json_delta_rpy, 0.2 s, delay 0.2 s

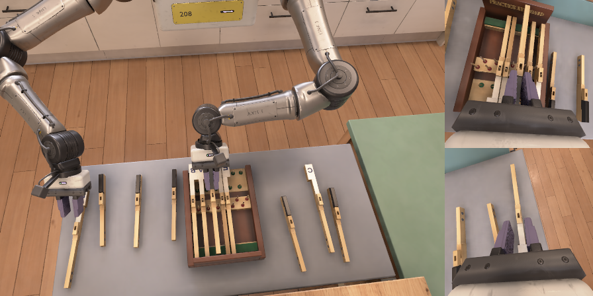R 588 -411 63, 73 -7 -68, -9 -100 0, 23. L 568 -40 98, 73 -1 -68, -1 -100 0, 11. Camera 867 -72 871, -46 8 -88, 12 99 3

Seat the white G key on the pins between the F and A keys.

{"right": {"position": {"x": 0.9, "y": 0.4, "z": -4.1}}, "left": {"position": {"x": -0.3, "y": 0.0, "z": -3.7}, "grip": 0.00}}
